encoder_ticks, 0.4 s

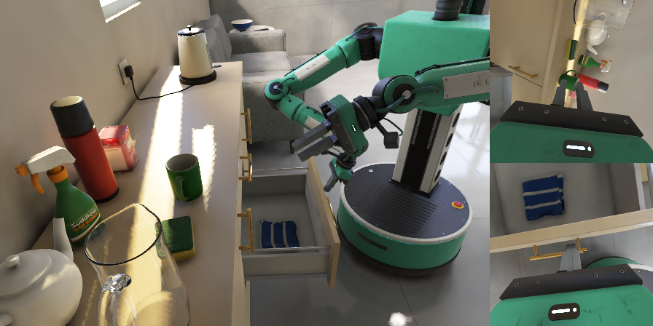R joints 64 31 -108 117 39 -93 141, 438 -152 505, 30 -30 -91, -71 -71 0, 0. L joints 109 22 -110 70 89 -23 -64, 865 31 963, 74 -50 -45, 37 -25 89, 20. Torso joints 407. Camera 1320 363 1318, -55 -62 -56, -71 70 -7
2779,2405,815,3378,2487,987,3657,0,3293,2294,795,2843,3057,1784,1315,20,407

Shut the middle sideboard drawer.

2800,2446,794,3327,2427,1010,3603,0,3291,2291,796,2840,3059,1784,1312,20,408
